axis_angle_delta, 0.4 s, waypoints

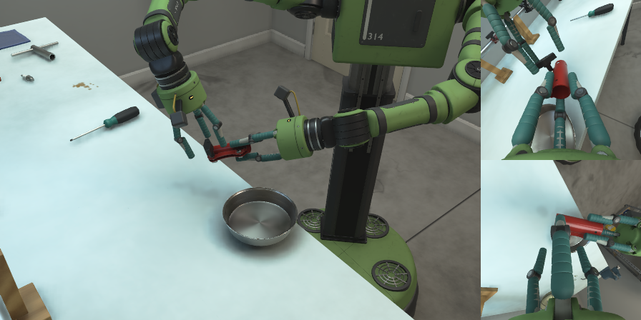R 487 -394 139, 2 36 -93, -66 71 26, 67. L 472 -327 122, -8 -94 -34, -100 8 0, 27. Camera 1285 -219 712, -79 -10 -60, -13 99 0

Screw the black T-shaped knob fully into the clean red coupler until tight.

right position: -0.2 0.1 0.1; rotation: -0.02 -0.36 0.93 61.4
left position: 0.0 0.0 0.1; rotation: -0.99 -0.16 0.03 0.1; gripper: 0.0
